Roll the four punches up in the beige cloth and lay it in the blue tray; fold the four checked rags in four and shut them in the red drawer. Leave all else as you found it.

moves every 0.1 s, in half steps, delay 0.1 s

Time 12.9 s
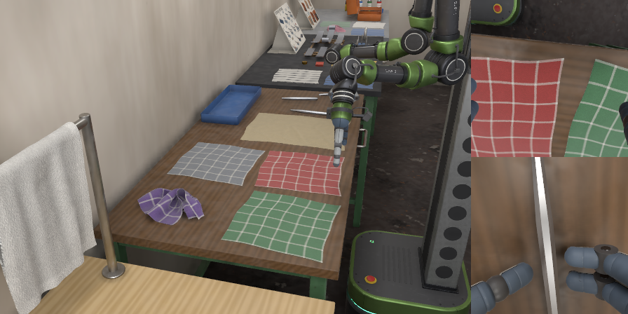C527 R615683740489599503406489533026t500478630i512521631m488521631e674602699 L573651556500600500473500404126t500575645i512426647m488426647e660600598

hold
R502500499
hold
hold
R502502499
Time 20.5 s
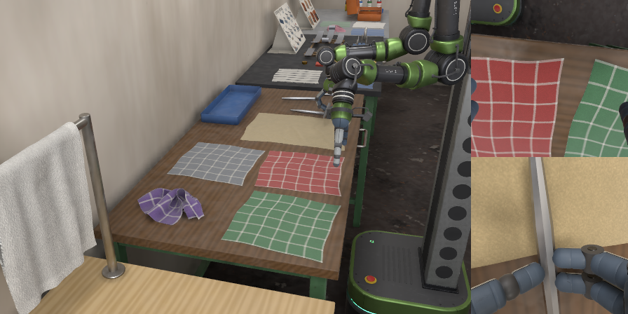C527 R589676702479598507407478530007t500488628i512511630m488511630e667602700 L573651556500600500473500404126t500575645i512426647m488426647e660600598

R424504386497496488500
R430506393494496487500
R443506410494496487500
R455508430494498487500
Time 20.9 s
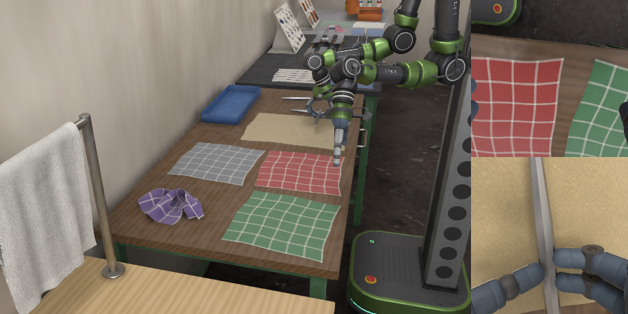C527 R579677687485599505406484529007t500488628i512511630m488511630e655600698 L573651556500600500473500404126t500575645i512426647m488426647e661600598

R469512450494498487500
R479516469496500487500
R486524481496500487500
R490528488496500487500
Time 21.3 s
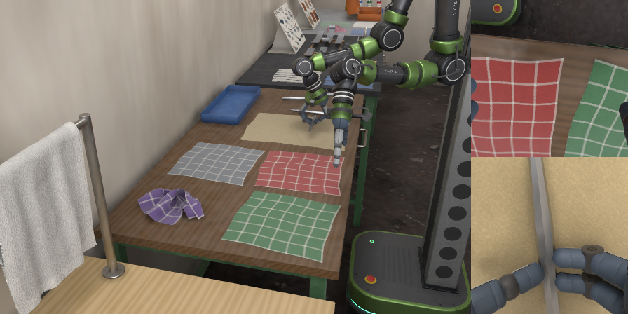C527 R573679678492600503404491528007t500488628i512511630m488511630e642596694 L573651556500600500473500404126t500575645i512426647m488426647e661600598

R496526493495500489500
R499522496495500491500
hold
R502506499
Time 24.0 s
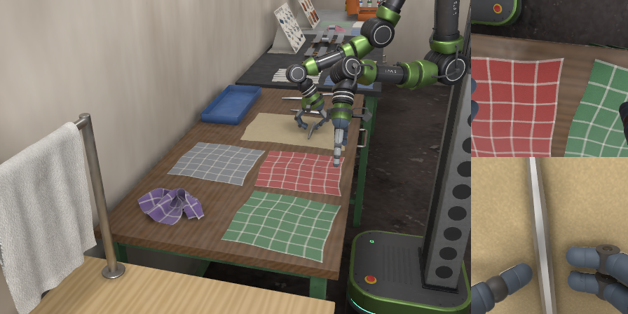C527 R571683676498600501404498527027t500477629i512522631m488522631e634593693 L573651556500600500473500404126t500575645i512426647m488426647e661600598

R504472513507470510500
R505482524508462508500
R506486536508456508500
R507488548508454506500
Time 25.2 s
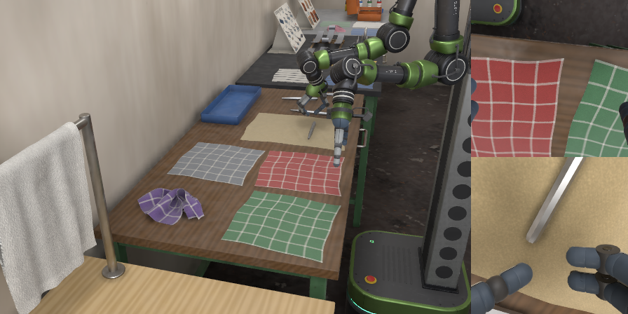C527 R574676697483598505408486465027t500477629i512522631m488522631e651599697 L573651556500600500473500404126t500575645i512426647m488426647e661600598

R509498560505452495500
R508500558503454489500
R508500556502454487500
R507502554502454487500
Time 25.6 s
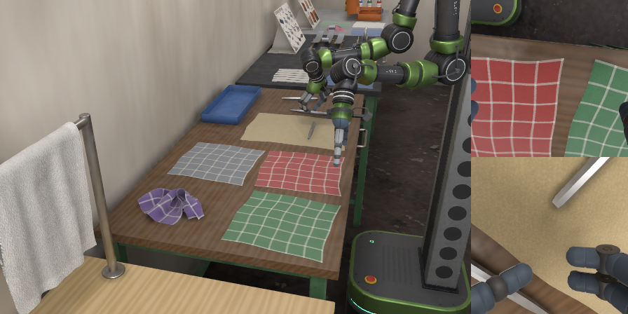C527 R575676706483599503419488442027t500477629i512522631m488522631e654600698 L574651556500600500473500404126t500575645i512426647m488426647e661600598

R509502554502454487500
R508504552502454487500
R510504551502454487500
R510506551502454485500
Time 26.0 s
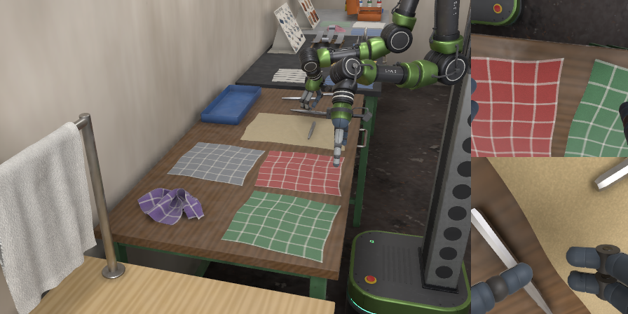C527 R576676714490599501435494424027t500477629i512522631m488522631e654600700 L573651556500600500473500404126t500575645i512426647m488426647e661600598

R510506549502454487500
R508506543501460487500
R507504533502468491500
R506502521500480494500
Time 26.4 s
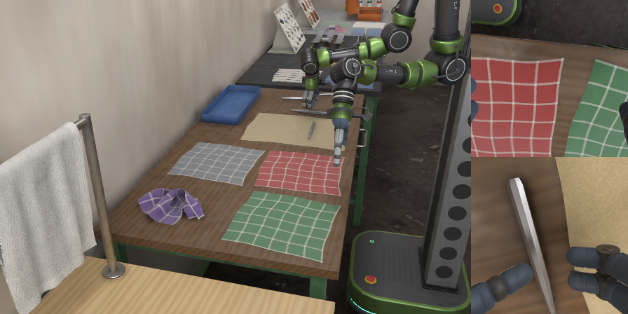C527 R577677722497600500455498411027t500477629i512522631m488522631e654600701 L573651556500600500473500404126t500575645i512426647m488426647e661600598

R503500512501488498500
hold
hold
hold
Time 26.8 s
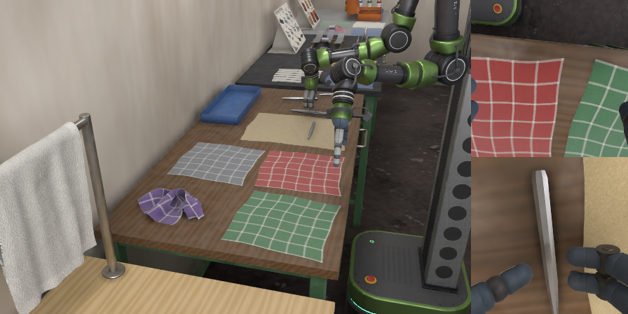C527 R578678724500600500463500407027t500477629i512522631m488522631e655600701 L573651556500600500473500404126t500575645i512426647m488426647e661600598

hold
R502504499
R502512499
R502520499
R502528499
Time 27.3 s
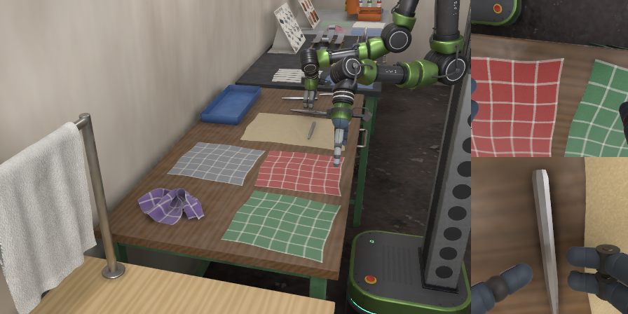C527 R578679724500600500463500407027t500477629i512522631m488522631e654600701 L573651556500600500473500404126t500575645i512426647m488426647e661600598

R502532499
R502534499
R500530500
R502524499
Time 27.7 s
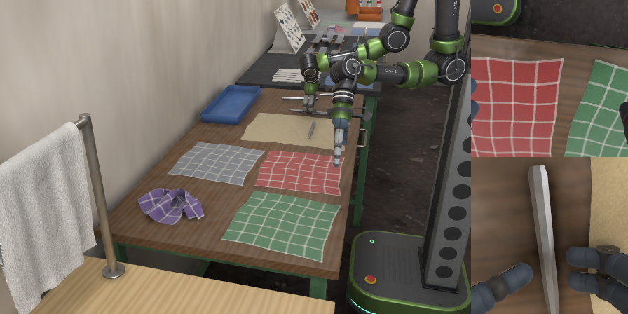C527 R578684724500600500463500407027t500477629i512522631m488522631e653599701 L573651556500600500473500404126t500575645i512426647m488426647e661600598

R502516499
hold
hold
hold
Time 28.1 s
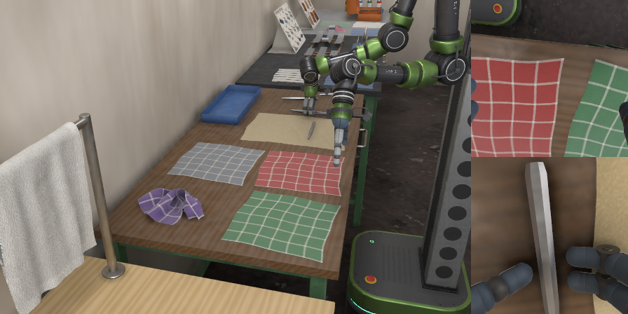C527 R578686724500600500463500407027t500477629i512522631m488522631e652599701 L573651556500600500473500404126t500575645i512426647m488426647e661600598

Rt500499500
hold
Rt500504500i500496500m500496500
Ri500495500m500495500
Ri500495500m500495500
Rt500504501i500495500m500495500
Rt500504501i500495500m500495500
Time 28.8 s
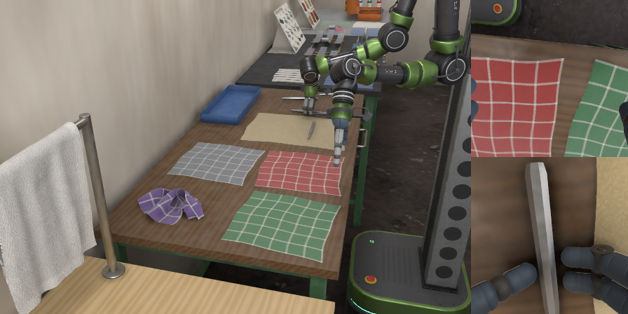C527 R578686724500600500463500407019t500481629i512517631m488517631e652599701 L573651556500600500473500404126t500575645i512426647m488426647e661600598

Rt500504501i500495500m500495500
Rt500505500i500495500m500495500
Rt500499500i500495500m500495500
Rt500501499i500499499m500499499
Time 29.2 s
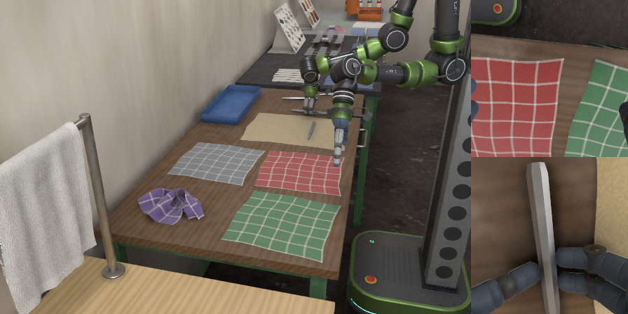C527 R578686724500600500463500407011t500485630i512513631m488513631e652599701 L573651556500600500473500404126t500575645i512426647m488426647e661600598

Rt500504497i500497498m500497498
Rt500508496i500496497m500496497
Rt500509495i500495497m500495497
Rt500508496
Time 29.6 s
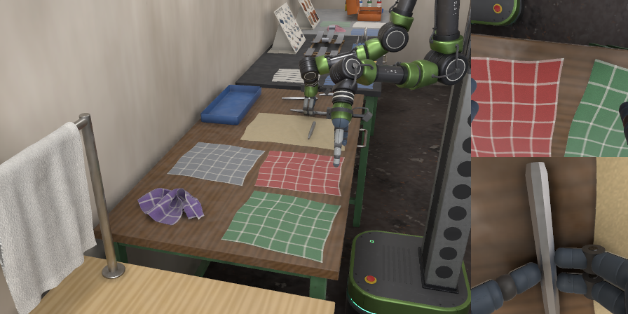C527 R578686724500600500463500407009t500485629i512512630m488512630e652599701 L573651556500600500473500404126t500575645i512426647m488426647e661600598

hold
hold
R500494500
R500488500
R500480500
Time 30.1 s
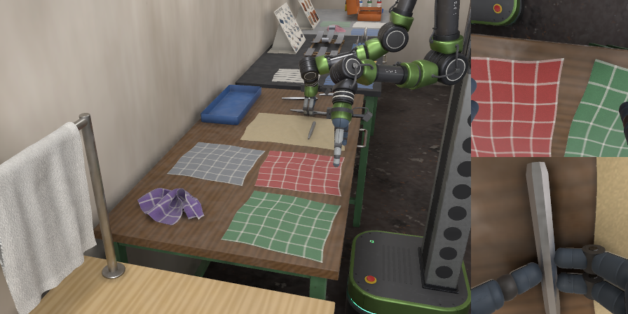C527 R578686724500600500463500407009t500486628i512512630m488512630e652599701 L573651556500600500473500404126t500575645i512426647m488426647e661600598

R502476499500502500500
R503474497501506502500
R503474495499514504500
R503476489500524508500
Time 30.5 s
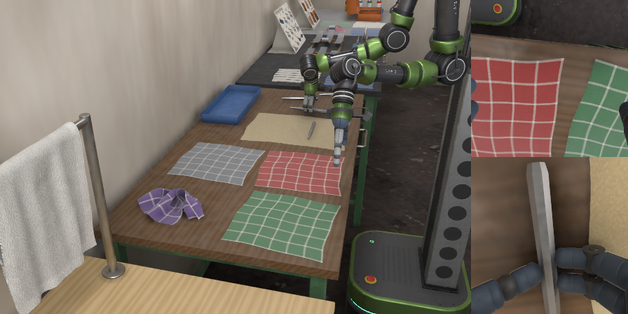C527 R578683724500600500462500408009t500486628i512512630m488512630e653599701 L573651556500600500473500404126t500575645i512426647m488426647e661600598

R501478481499534511500
R500478471499540513500
R497480461499542513500
R497480453499544513500
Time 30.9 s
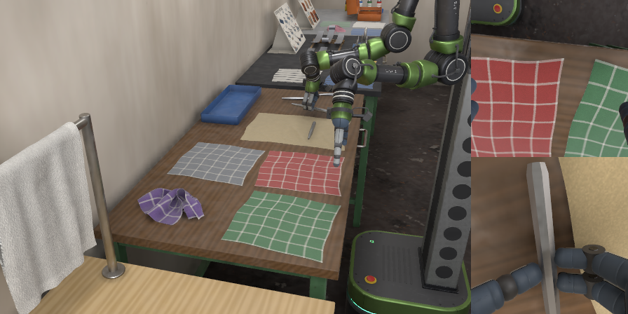C527 R578680721494600500447497415009t500486628i512512630m488512630e654600701 L573651556500600500473500404126t500575645i512426647m488426647e661600598

R497482447499544513500
R498484442498544513500
R499486438498544513500
R498490436498544513500
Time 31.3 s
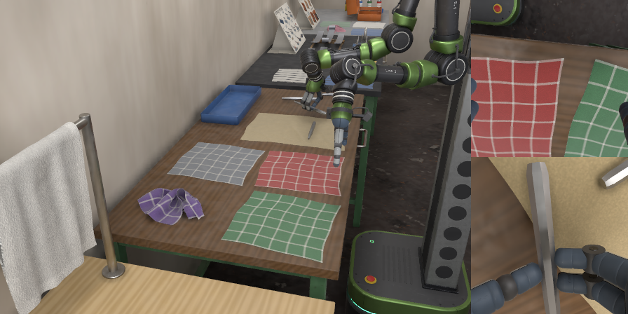C527 R577677713487599502429492430009t500486628i512512630m488512630e655600700 L573651556500600500473500404126t500575645i512426647m488426647e661600598

R498492436498544513500
R499494438497544511500
R500494440496544509500
R500496440494544508500
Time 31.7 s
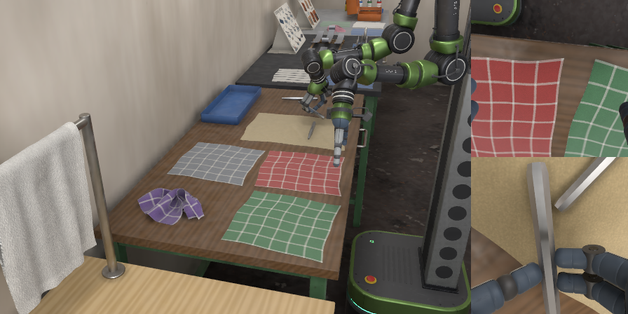C527 R576677703481598505415487448009t500486628i512512630m488512630e655600698 L573651556500600500473500404126t500575645i512426647m488426647e661600598

R501498437491544507500
R501500431489544505500
R503500429489546505500
R504500426489546505500
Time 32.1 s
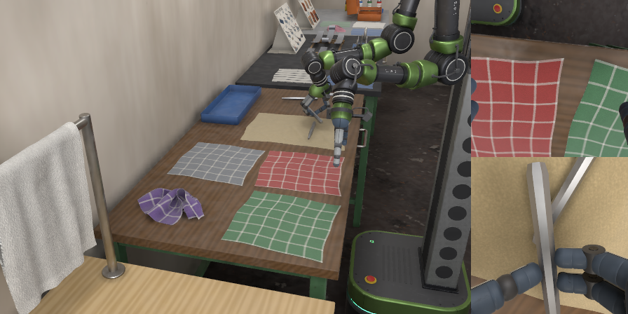C527 R576677694479598506406482470009t500486628i512512630m488512630e655600697 L573651556500600500473500404126t500575645i512426647m488426647e661600598

R505500428491546505500
R505500430489544505500t500506498i500494497m500494497
R504500434489544505500
R504502441489544505500
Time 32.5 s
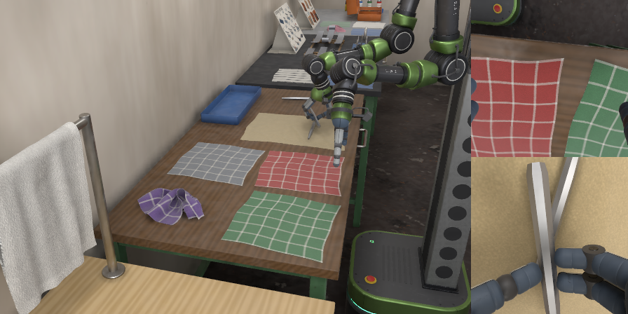C527 R576677683478597507403478494009t500486629i512512630m488512630e654600695 L573651556500600500473500404126t500575645i512426647m488426647e661600598

R504502449488544503500
R503504458490542503500
R501506468490536503500
R500514477493526504500
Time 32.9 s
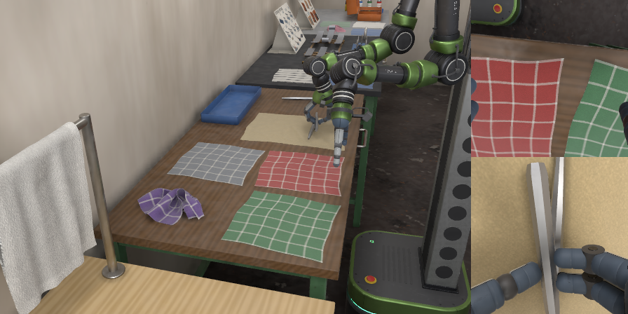C527 R576678675477597507404476518009t500485629i512512630m488512630e653599694 L573651556500600500473500404126t500575645i512426647m488426647e661600598

R501522483
R501526489498508501500t500507496
R502524493498504501500
R501516496
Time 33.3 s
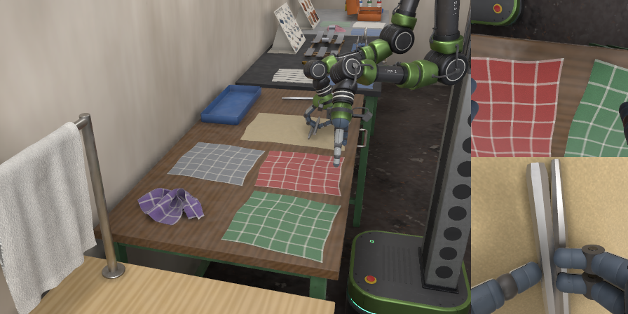C527 R576681672477597507407476527009t500485629i512511630m488512630e653599694 L573651556500600500473500404126t500575645i512426647m488426647e661600598

hold
hold
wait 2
Rt500504498i500497499m500497499
Rt500500501i500499500m500499500
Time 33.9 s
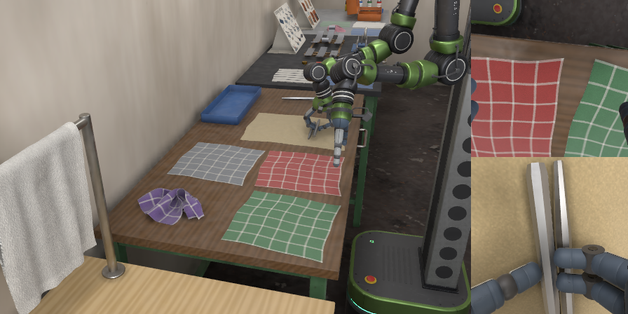C527 R576683672477597507407476527009t500485629i512512630m488512630e652599694 L573651556500600500473500404126t500575645i512426647m488426647e661600598

Rt500498500i500501500m500501500
Rt500497500i500503500m500503500
Rt500496499i500505500m500505500
R502500501t500493500i500509500m500509500
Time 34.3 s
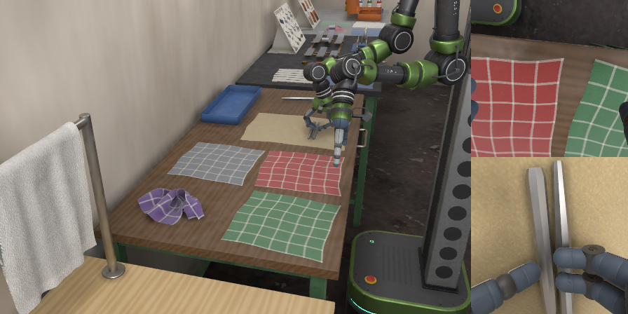C527 R576683672477597507407476527012t500484630i512512630m488512630e652599694 L573651556500600500473500404126t500575645i512426647m488426647e661600598

Ri500508500m500508500
hold
hold
hold
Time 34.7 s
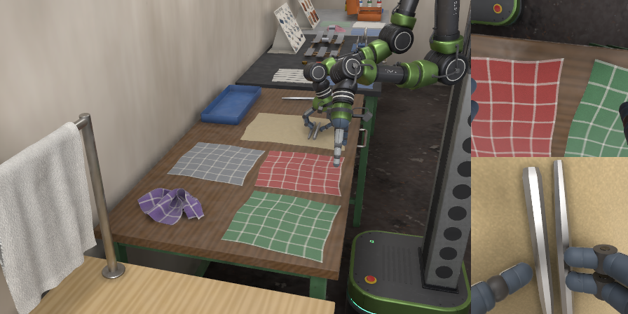C527 R576683672477597507407476527027t500477630i512521631m488521630e652599694 L573651556500600500473500404126t500575645i512426647m488426647e661600598

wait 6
R502490501500498500500
R502482501502496499500
R504472505502492499500
R502466508504488499500
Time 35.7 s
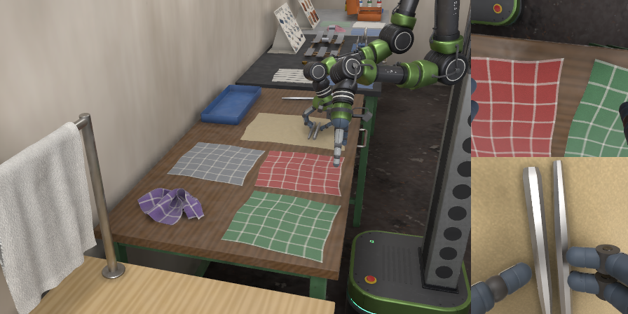C527 R576681672477597507407476526028t500477630i512522631m488522631e652599694 L573651556500600500473500404126t500575645i512426647m488426647e661600598

R503470518506478498500
R502476529508468498500
R505484546510458497500
R503488563512454497500
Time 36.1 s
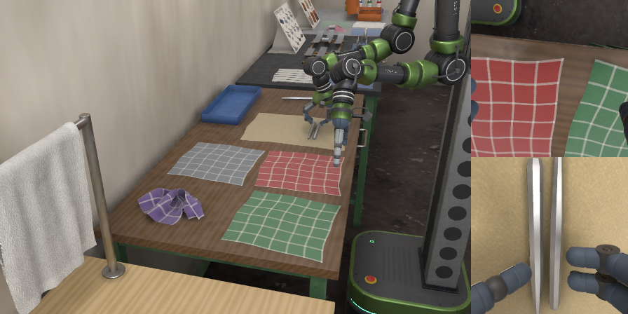C527 R576677674477597507404476514028t500477630i512522631m488522631e653599694 L573651556500600500473500404126t500575645i512426647m488426647e661600598

R504490580512454497500
R504490595512454497500
R503490605512454497500
R503492613512454497500
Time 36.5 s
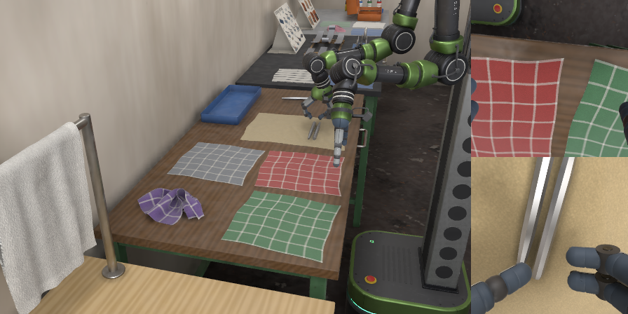C527 R576675688477597506404478486028t500477630i512522631m488522631e655600696 L573651556500600500473500404126t500575645i512426647m488426647e661600598

R503494620513454496500
R503496622514454498500
R503496622514454498500
R502496618513454496500
